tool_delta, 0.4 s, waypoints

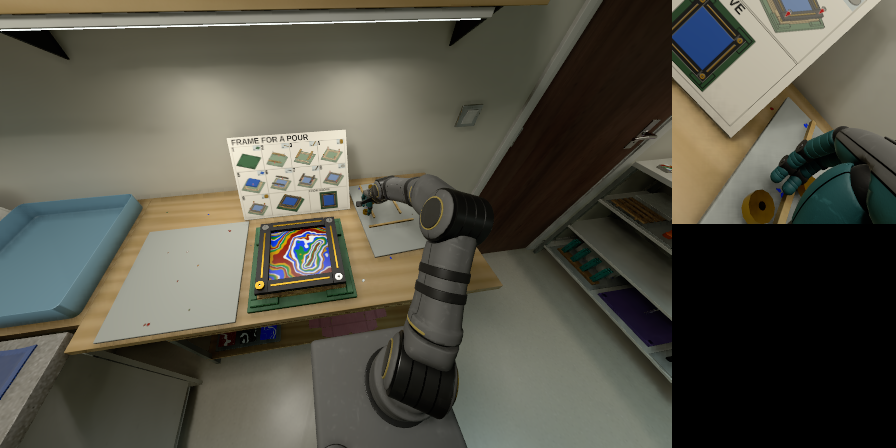R 121 616 621, 0 100 0, -15 0 99, 37, tips 13 14 104, 20 64 106, 5 64 105. Base. Head -9 49. Camera 653, 0 75 66, 100 0 0

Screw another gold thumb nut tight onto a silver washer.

R502500515500500500501t500499500i501500500m500499500 B500500500 E500499
